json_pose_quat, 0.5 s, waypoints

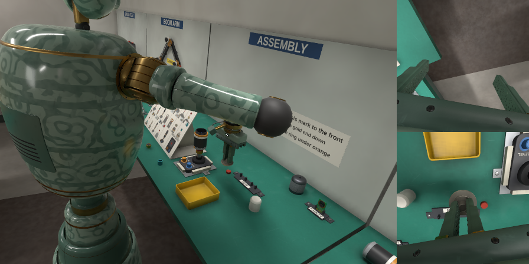R 341 -376 126, 1 0 -100, 35 94 0, 13. L 401 400 180, 0 1 -100, -42 91 1, 110. Base. Camera -435 -657 623, 79 43 -44, 50 -86 8
{"right": {"position": [0.341, -0.376, 0.126], "rotation": [0.004, 0.176, 0.984, 0.002], "gripper": 0.013}, "left": {"position": [0.401, 0.400, 0.180], "rotation": [0.000, -0.213, 0.977, 0.003], "gripper": 0.110}, "base": [0.000, 0.000, 0.000]}

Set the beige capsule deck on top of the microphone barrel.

{"right": {"position": [0.366, -0.309, 0.231], "rotation": [0.002, 0.014, 1.000, 0.002], "gripper": 0.009}}
